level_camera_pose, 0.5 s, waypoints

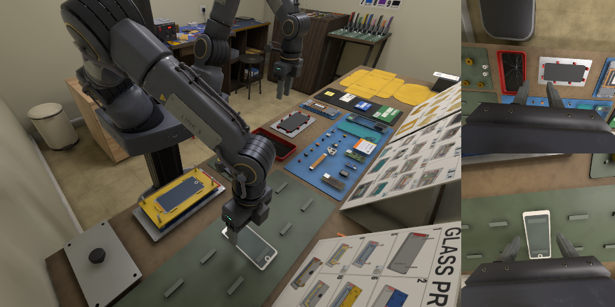R 41 477 279, 0 100 0, 70 0 71, 74. L 201 361 764, 0 100 0, 72 0 69, 35. Base. Camera 533, 1 65 76, 100 -1 0
R510619320500600500570500571074 L550590441500600500572500569035 B500500500

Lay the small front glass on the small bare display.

R510628320500600500570500572074 L550590441500600500572500570035
